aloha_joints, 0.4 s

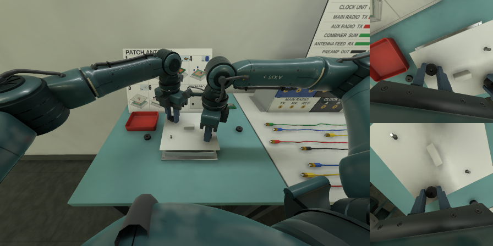R joints 106 51 -97 124 -79 89 -165, 365 -180 878, 0 0 -100, 83 -56 0, 27. L joints 97 -4 -91 63 97 -92 17, 489 -83 876, 0 0 -100, -77 -64 0, 27. Torso joints 257. Base. Head -16 42. Camera 110 -23 1192, 71 -21 -67, -28 -96 0
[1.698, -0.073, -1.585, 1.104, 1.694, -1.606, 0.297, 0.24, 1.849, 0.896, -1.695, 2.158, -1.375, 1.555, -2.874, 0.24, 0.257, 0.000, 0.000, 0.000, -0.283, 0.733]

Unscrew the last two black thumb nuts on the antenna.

[1.686, -0.073, -1.567, 1.103, 1.675, -1.618, 0.003, 0.34, 1.853, 0.896, -1.700, 2.159, -1.372, 1.552, -2.574, 0.34, 0.258, 0.000, 0.000, 0.000, -0.280, 0.733]
